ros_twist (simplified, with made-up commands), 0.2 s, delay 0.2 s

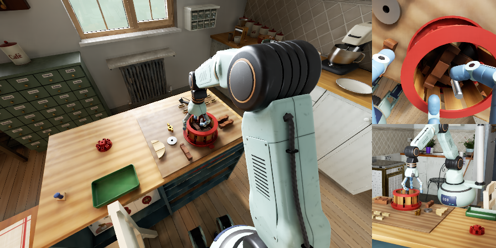R 507 -32 127, 0 1 -100, 19 -98 -1, 73, tips 0 -69 147, 28 16 133, -27 16 133. Base. Camera 50 184 664, 64 -22 -73, -33 -94 0

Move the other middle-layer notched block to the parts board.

twist: {linear: {x: -0.002, y: -0.001, z: -0.054}, angular: {x: 0.00, y: 0.00, z: 0.00}}
gripper: {position: 0.074}
thumb: {thumb_x: 0.000, thumb_y: 0.000, thumb_z: 0.000}
index: {index_x: 0.000, index_y: 0.000, index_z: 0.000}
middle: {middle_x: 0.000, middle_y: 0.000, middle_z: 0.000}
cmd_vel: {linear: {x: 0.000, y: 0.000}, angular: {z: 0.00}}
